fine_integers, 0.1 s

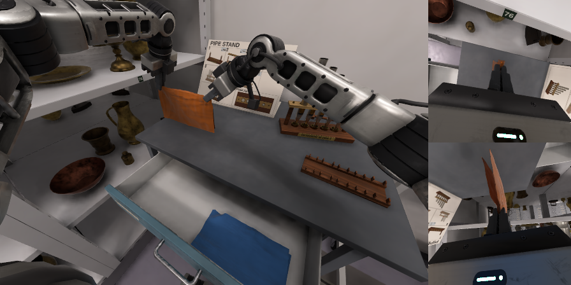R 549 180 998, 24 71 -66, -97 24 -10, 2. L 599 387 997, 18 36 -92, 97 -24 10, 2. Base. Camera 121 26 1193, 73 23 -64, 30 -95 0
54921,18050,99809,-14927,18210,5667,165,59859,38710,99674,-22796,-18261,-5560,171,0,0,0

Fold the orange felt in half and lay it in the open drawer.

54914,18050,99795,-14942,18199,5664,0,59862,38721,99659,-22786,-18277,-5564,135,17,-2,-1
